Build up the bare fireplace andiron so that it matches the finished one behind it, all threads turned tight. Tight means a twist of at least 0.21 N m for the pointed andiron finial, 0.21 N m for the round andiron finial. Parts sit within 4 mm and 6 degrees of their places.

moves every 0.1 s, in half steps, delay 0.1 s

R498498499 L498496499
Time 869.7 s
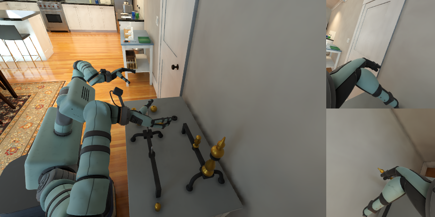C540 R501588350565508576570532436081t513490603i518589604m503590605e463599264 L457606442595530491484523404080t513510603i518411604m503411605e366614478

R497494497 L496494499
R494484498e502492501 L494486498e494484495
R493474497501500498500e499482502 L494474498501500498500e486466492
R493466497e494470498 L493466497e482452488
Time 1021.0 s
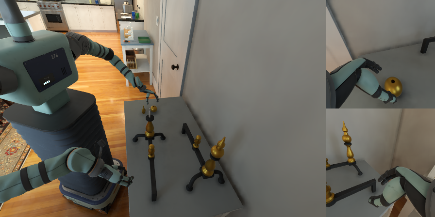C540 R471651321545577545571500429044t513511605i518567606m503568606e372608278 L487683479524581446409500459071t513503605i517419606m503419605e400609519

L509540476
L505530481
L502516488
hold
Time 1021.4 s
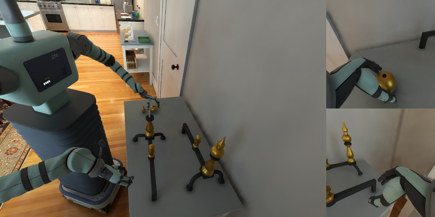C540 R471651321545577545571500429044t513511605i518567606m503568606e372608278 L490691475524581446409500459071t513503605i517419606m503419605e402616514

hold
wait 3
L499498502
hold
L497498500
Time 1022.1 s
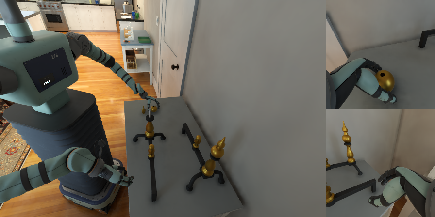C540 R471651321545577545571500429044t513511605i518567606m503568606e372608278 L490691475524581446409500459071t513503605i517419606m503419605e402616514

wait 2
Lt500498500i500501500m500503500
Lt500496500i500504500m500505500
Lt500496500m500505500
Lt500496500i500503500m500505500
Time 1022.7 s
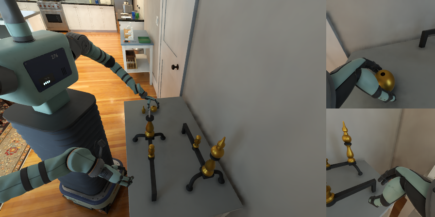C540 R471651321545577545571500429044t513511605i518567606m503568606e372608278 L490691475524581446409500459065t513500605i517422606m503423605e402616514

Lt500496500i500503500m500505500
Lt500496500i500503500m500505500
Lt500496500i500503500m500505500
Lt500496500i500503500m500505500
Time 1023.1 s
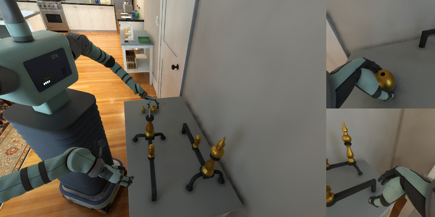C540 R471651321545577545571500429044t513511605i518567606m503568606e372608278 L490691475524581446409500459056t513495605i517425606m503429605e402616514

Lt500496500i500503500m500505500
Li500503500m500499500
Lt500501500i500503500m500499500
Li500504500
Lt500495500i500502500m500503500
Lt500482498i500510499m500507499
Lt501471495i500517498m500510498
Lt502469493i500520497m500511498
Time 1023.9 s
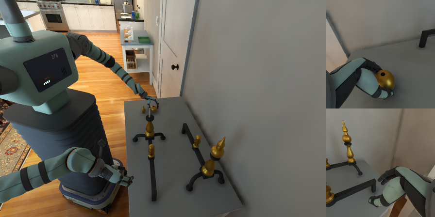C540 R471651321545577545571500429044t513511605i518567606m503568606e372608278 L490691475524581446409500459048t513491605i517430606m503431605e402616514

L497492500t502468492i500522496m501513497
L498474499500502500500m501514497
L501450496500506500500e515456530
L499426482500512500500t504468492e524438537
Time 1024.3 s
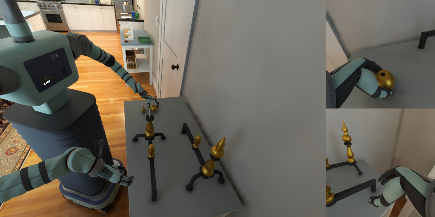C540 R471651321545577545571500429044t513511605i518567606m503568606e372608278 L490688475523581446408500460047t512490605i518431606m504431605e402614515

L498410465500516500500e526432534
L498408442500516500500e531438522
L498412426500516500500e538448510
L499416422500516500500e543454504
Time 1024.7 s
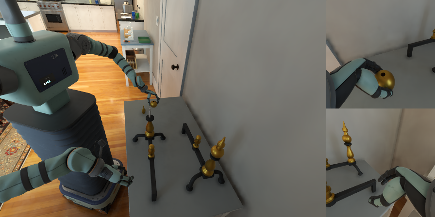C540 R471651321545577545571500429044t513511605i518567606m503568606e372608278 L490671465518581444405500470047t512490605i518431606m504431605e407601522

L500418420498516499500e544458500
L498418419498516499500
L497418421500516500500
L497418421500518500500
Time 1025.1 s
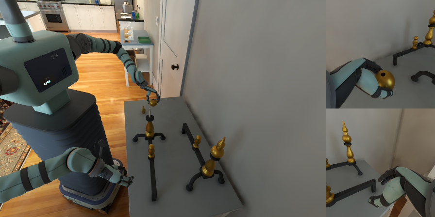C540 R471651321545577545571500429044t513511605i518567606m503568606e372608278 L490654448511581443402500481047t513491605i518431606m504431605e416592522

L500418420500518500500
L500418420497516500500
L499418422497516500500
L499418422500516500500
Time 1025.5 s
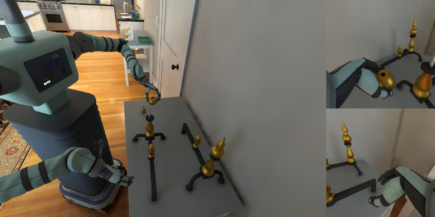C540 R471651321545577545571500429044t513511605i518567606m503568606e372608278 L490635428503581441400500495047t513491605i518431606m504431605e429586516

L499420422500516500500t505468492m500513497
L499422425498514499500
L498428432498514499500e548480459
L497442446500512500500e539480467
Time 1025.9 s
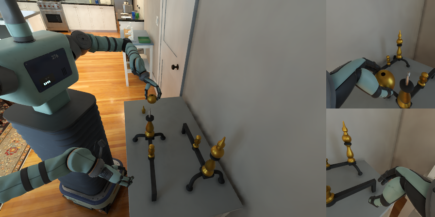C540 R471651321545577545571500429044t513511605i518567606m503568606e372608278 L490621413497581441400500505046t514491605i518431606m504432605e438583510

L496458463500508500500e526486477
L497476482e513494487
Le504498495
hold
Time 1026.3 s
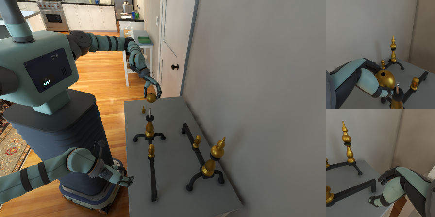C540 R471651321545577545571500429044t513511605i518567606m503568606e372608278 L489614406494581442400500510046t515491605i518431606m503432605e444580505

hold
hold
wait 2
L495496483498500499500
L495496468t502468492i499521496
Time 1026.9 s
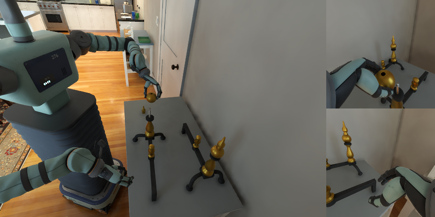C540 R471651321545577545571500429044t513511605i518567606m503568606e372608278 L490614406494581442400500510046t515491605i518431606m503432605e444580505

L495494462
L493496464498500499500
L494502472
L494508482
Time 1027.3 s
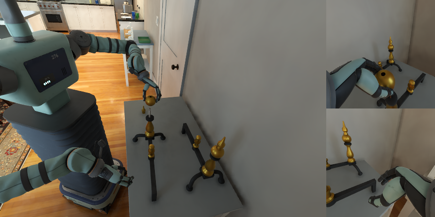C540 R471651321545577545571500429044t513511605i518567606m503568606e372608278 L489614398495580441401501510046t514491605i518431606m503432605e448585498

L496508492
L497508500
L497506503
L497506500
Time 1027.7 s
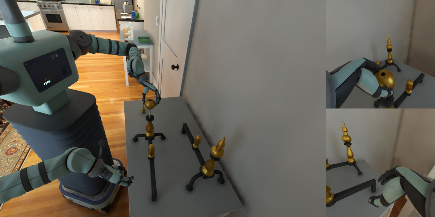C540 R471651321545577545571500429044t513511605i518567606m503568606e372608278 L489617396495580441401501510046t514491605i518431606m503432605e448587497

L497508500t501468492
L497508500
hold
hold
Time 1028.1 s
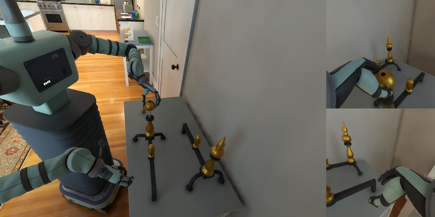C540 R471651321545577545571500429044t513511605i518567606m503568606e372608278 L488619396495580441401501510046t513491605i518431606m503432605e448588496

L497496503
hold
hold
L497504500
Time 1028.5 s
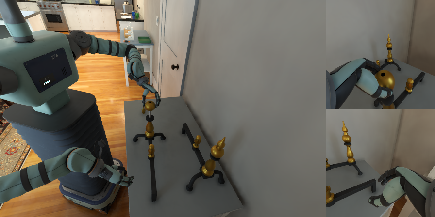C540 R471651321545577545571500429044t513511605i518567606m503568606e372608278 L488620396495580441401501510046t513491605i518431606m503432605e448588497

L497514500
L497524500
L499530502
L499534502
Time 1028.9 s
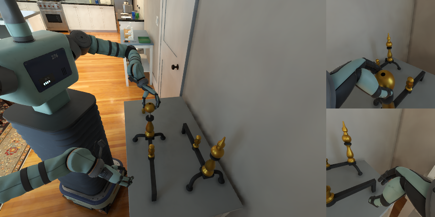C540 R471651321545577545571500429044t513511605i518567606m503568606e372608278 L488623396495580441401501510046t513491605i518431606m503432605e447591496

L499536502
L499530502
L497520503
L499508502
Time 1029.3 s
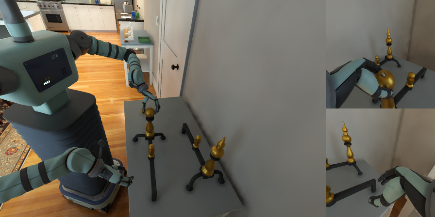C540 R471651321545577545571500429044t513511605i518567606m503568606e372608278 L488632396495580441401501510047t513491605i518431606m503432605e445596496

hold
hold
hold
R495506522495498503500 L499498502t502475495i499516497m500509498
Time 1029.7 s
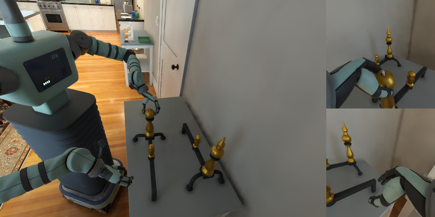C540 R471651321545577545571500429044t513511605i518567606m503568606e372608278 L488633396495580441401501510046t514491605i518431606m503432605e445597496

R489514545491498508500 L499498502500502500500t500491500i500505500m500503500
R484524567486496511500 L497498503t500501500i500499500m500499500
R482530586483494515500 L497498503500502500500i500499500
R479534596482494516500e544546556 L497498503t500501500i500498500m500498500
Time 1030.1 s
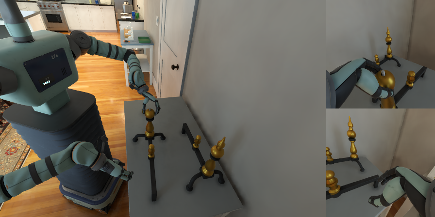C540 R469655329540582541572499431044t513511605i518567606m503568606e375613283 L488633396494580441401501511049t514493605i518430606m503431606e445596496

R476536599479494516500e545544565 L497498503500502500500t499502500i500498500m500498500
R478538600479492516500e544546576 Lt499506499i500495500m500494500
R478536600479492516500e540544584 L498494506498502499500t499509499i500490500m500490500
R477536595479494516500e536540586 L501484521i500492500
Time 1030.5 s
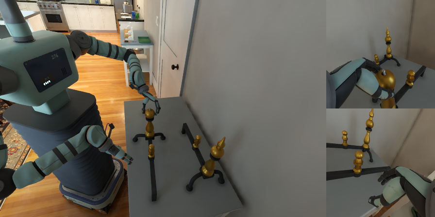C540 R464664350528591530576498435044t513511605i518567606m503568606e384623297 L488633396493580441401500512055t514495605i518427606m503428606e445596496

R479532586482494516500e530532584 L503470538t499504500i500496500e495460532
R483526569487496513500e520522568 L506454556
R488516547491498508500 L507438568
R491506524495498503500 L508422563500490500500
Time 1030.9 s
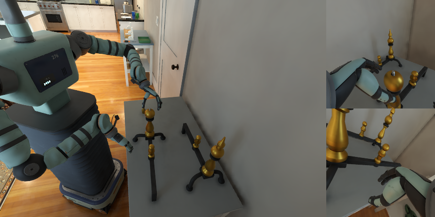C540 R460673370515597517578499438044t513511605i518567606m503568606e391631317 L490626407493580440401501513070t513503604i518419606m503420606e441584506

L510410552497480500500t500499500
L513414538496474502500
L516432528496470502500
L518482519496466499500
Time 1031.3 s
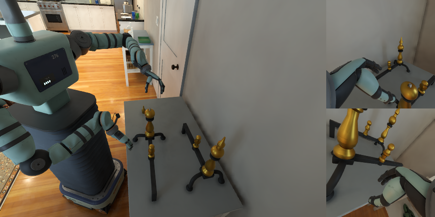C540 R459673372514598515579498439044t513511605i518567606m503568606e391631318 L493610417501579438400501500070t513502604i518419606m503420606e438574512

L518534512496468499500
L514548496497476500500
L508538483498484499500
R498498499 L501520486498492499500
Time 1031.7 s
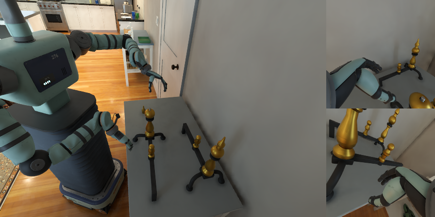C540 R459673372514598515579498439044t513511605i518567606m503568606e391631318 L498614419515577438403500476069t513501604i518419606m503420606e440581509

L496506492
hold
hold
hold
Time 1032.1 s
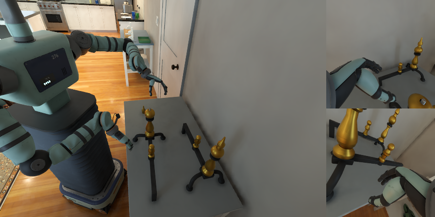C540 R459673372514598516579498439044t513511605i518567606m503568606e391631318 L498616418517576438403500474069t513501604i518419606m503420606e440582508

L498496499
hold
R498498496 L498496496
hold
hold
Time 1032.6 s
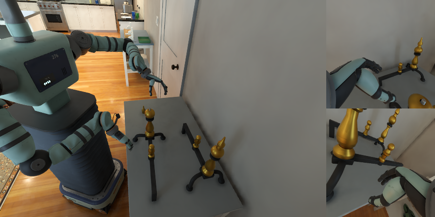C540 R459673372514598516579498439044t513511605i518567606m503568606e391631318 L498616417517576438403500474069t513501604i518419606m503420606e440583508

hold
R497492500 L497492500
R498478499e502480501 L497478500e494508495
R498462499e502460501 L497460497e488510493
R497450500e500448500 L496448499e488500490
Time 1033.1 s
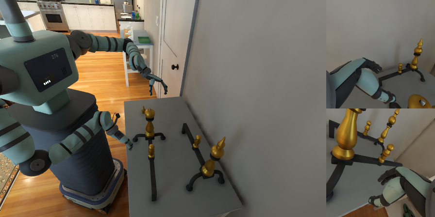C540 R459672371514598515579498439044t513511605i518567606m503568606e391630318 L498614417517576438403500474069t513501604i518419606m503420606e440583508

R496448499e499452502 L496448499e489496488
R498450499e499454502 L497452497e492494488
R498458499e500456500 L497460497e490496487
R498470499e500456500 L500470497e489502486
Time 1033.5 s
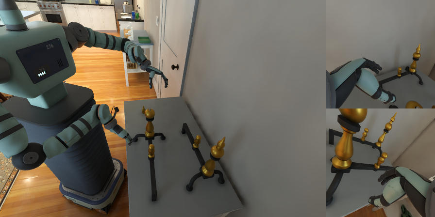C540 R459659372514598516579498439044t513511605i518567606m503568606e391617318 L498602417517576438403500474069t513501604i518419606m503420606e437582505

Re500468500 Le489512486
hold
hold
hold
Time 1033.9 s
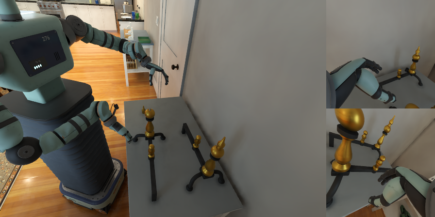C540 R459657372514598516579498439044t513511605i518567606m503568606e391613318 L498600417517576438403500474069t513501604i518419606m503420606e435583503

hold
hold
L496494499 B500503507
B499510519
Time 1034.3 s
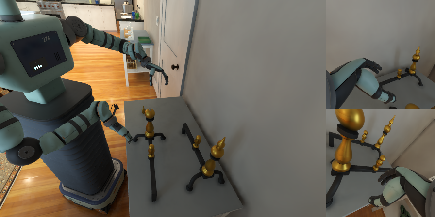C540 R459657372514598516579499439044t513511605i518567606m503568606e391613319 L498600418517576438404500474069t513501604i518419606m503420606e434583505

B497517534
R498494509 B496523547
B496528558
B495532565
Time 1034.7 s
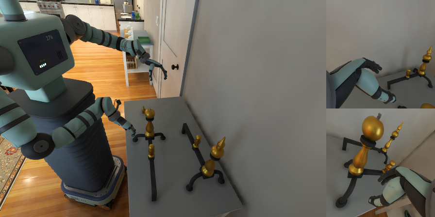C540 R462657386512598517584499446044t513511605i518567606m503568606e399613328 L496599436523577440406500465069t513501604i518419606m503420606e425583517

B494534570
B493534572
B494533570
B495531564
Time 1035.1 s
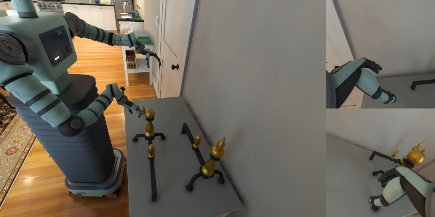C540 R463657428508598519595498468044t513511605i518567606m503568606e417613358 L485600484536576446417500444069t513501604i518419606m503420606e393583547

B495528557
B496522546
B498516533
B499509518
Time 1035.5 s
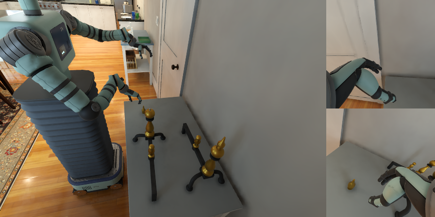C540 R458657453505598520598498482044t513511605i518567606m503568606e423613373 L471600512544576452426500432069t513501604i518419606m503420606e376583558

hold
hold
hold
hold
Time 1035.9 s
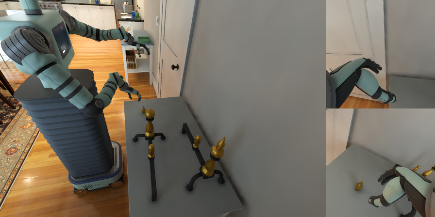C540 R457657457504598521599499485044t513511605i518567606m503568606e424613377 L469599516545576454429500430069t513501604i518419606m503420606e372583560

hold
R478508508494500501500
R470522515490498502500
R503532528485496503500
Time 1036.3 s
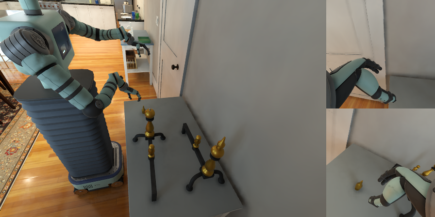C540 R456658458504598519599499485044t513511605i518567606m503568606e423614378 L468600516545576454429500430069t513501604i518419606m503420606e371583561

R546536542482496503500 L499496494
R570538541485496503500e537462581
R574540536486496501500e534456576
R552538521489498501500
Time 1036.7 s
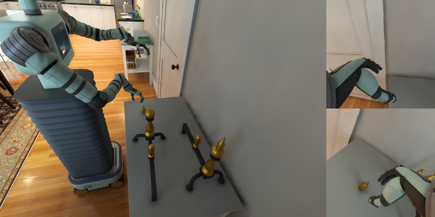C540 R465668467501600505599499489044t513511605i518567606m503568606e428608397 L468600516545576454429500430069t513501604i518419606m503420606e371583561

R525534507492498501500
R507518501
hold
hold
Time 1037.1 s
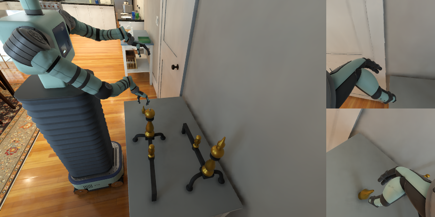C540 R470674469500600499599500490044t513511605i518567606m503568606e428606402 L468600517545576454429500430069t513501604i518419606m503420606e371583561

R500498497
hold
R500500500
R500516497
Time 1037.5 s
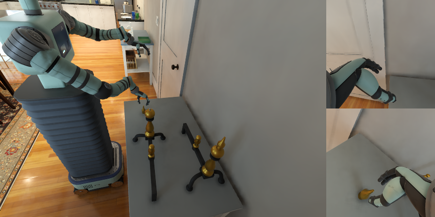C540 R470674469500600500599500490044t513511605i518567606m503568606e428606403 L468600516545576454429500430069t513501604i518419606m503420606e371583561

R498534496
R498548496e489494530
R498554496e489488542
R500548497e486486546
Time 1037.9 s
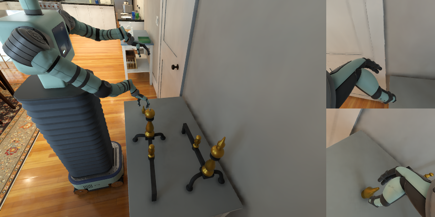C540 R470684469500600500599499490044t513511605i518567606m503568606e425605409 L468599516545576454429500430069t513501604i518419606m503420606e371583561

R501536496e483488543
R503518497e487494528
hold
hold
